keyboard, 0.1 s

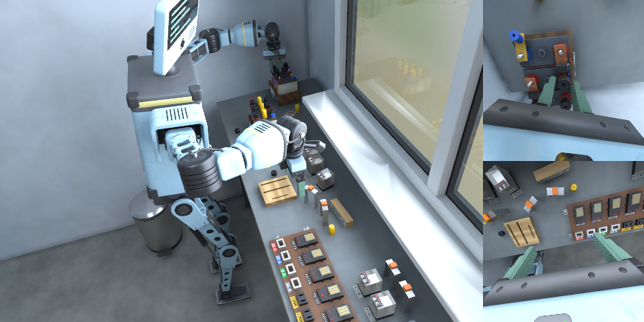R 40 863 870, 0 100 1, 23 1 -97, 110. L 37 947 1787, 0 100 0, -99 0 10, 31. Base. Camera 1113, -10 65 75, 99 15 0

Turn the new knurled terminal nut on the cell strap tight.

L> q2 x31
